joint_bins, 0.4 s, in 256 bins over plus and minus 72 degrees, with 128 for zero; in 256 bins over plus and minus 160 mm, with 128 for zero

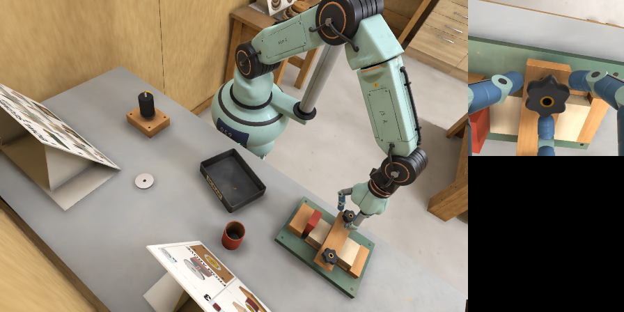R joints -65 36 93 -10 47 7, 221 493 938, 2 1 -100, 43 90 2, 50, tips 0 -33 146, 29 16 146, -29 17 146. Torso joints 280. Base. Camera 757 289 1609, -59 -22 -77, -51 85 16

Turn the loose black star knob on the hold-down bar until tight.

128 128 128 129 128 39 91 128 128 128 128 128 128 128 128 128 128 128 128 128
